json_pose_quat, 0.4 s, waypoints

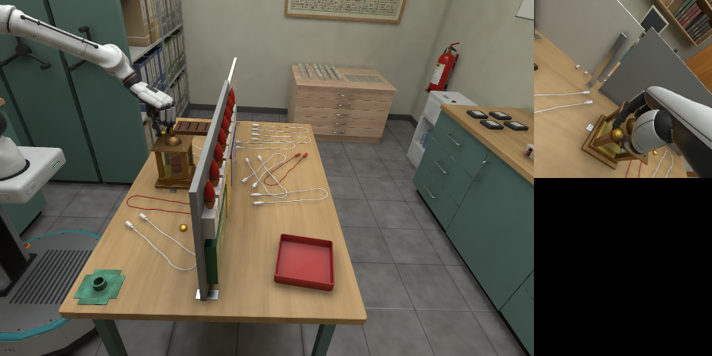R 645 114 193, 1 -9 -100, 100 -1 1, 0, tips 5 52 177, 38 79 178, 10 63 99, -14 59 89, -30 58 80. Base. Camera 993 -990 753, 5 82 -57, 100 -2 6
{"arm": {"position": [0.645, 0.114, 0.193], "rotation": [0.036, 0.711, 0.701, -0.029], "gripper": 0.000, "thumb": [0.005, 0.052, 0.177], "index": [0.038, 0.079, 0.178], "middle": [0.010, 0.063, 0.099], "ring": [-0.014, 0.059, 0.089], "little": [-0.030, 0.058, 0.080]}, "base": [0.000, 0.000, 0.000]}

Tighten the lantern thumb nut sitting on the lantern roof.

{"arm": {"position": [0.645, 0.113, 0.193], "thumb": [0.018, 0.056, 0.175], "index": [0.031, 0.074, 0.175], "middle": [0.010, 0.063, 0.098], "ring": [-0.014, 0.059, 0.088]}}
